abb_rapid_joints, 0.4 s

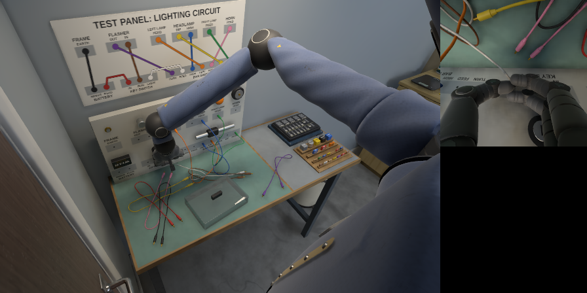R joints 92 15 -123 90 -64 -30 93, 892 -86 71, 49 -23 -84, 30 95 -8, 0, tips 0 -11 160, 15 3 160, -15 -1 155. Torso joints 869. Base. Camera 110 247 912, 57 -47 -68, -62 -79 3
MoveAbsJ [92.3,14.7,-123.2,89.7,-63.6,-30.0,93.0], vmax, fine, tool0;
g_MoveTo 0.0;
Set_thumb [0.0,-11.3,159.7];
Set_index [15.2,3.1,159.5];
Set_middle [-15.2,-1.1,155.4];
Set_torso [868.7];
Set_base [0.0,0.0,0.0];

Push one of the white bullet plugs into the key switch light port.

MoveAbsJ [92.3,15.1,-123.1,90.5,-63.6,-31.0,93.5], vmax, fine, tool0;
Set_thumb [0.0,0.5,149.2];
Set_index [15.2,-2.1,153.6];
Set_middle [-15.2,1.4,154.5];
Set_base [0.4,0.1,0.0];
